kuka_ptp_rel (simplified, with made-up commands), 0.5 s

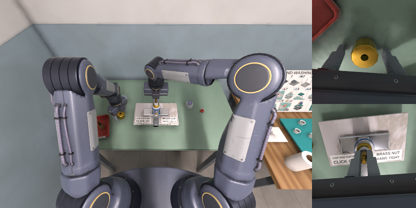R joints -21 40 16 88 -35 64 52, 482 -1 169, 12 0 -99, -2 -100 0, 10. L joints -20 46 -31 98 2 39 55, 486 218 19, 0 0 -100, 86 -51 0, 72. Torso joints 506. Base. Head 0 52. Camera 47 0 693, 61 0 -79, 0 -100 0

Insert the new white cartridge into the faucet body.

R: PTP_REL {A1 0.16, A2 0.33, A3 -0.22, A4 0.47, A5 -0.32, A6 -1.05, A7 0.08}
R: GRIP(0.0)
L: PTP_REL {A1 0.14, A2 0.21, A3 0.07, A4 -0.30, A5 0.05, A6 0.12, A7 -0.04}
